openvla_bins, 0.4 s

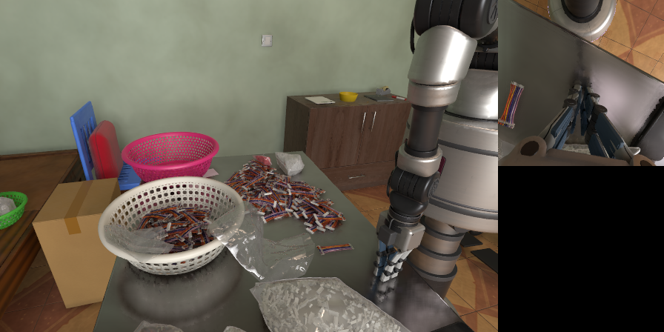R 348 262 708, -1 90 44, 41 40 -82, 7. Camera 1311, 1 -90 -43

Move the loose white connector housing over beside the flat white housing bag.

128 128 128 128 128 128 43
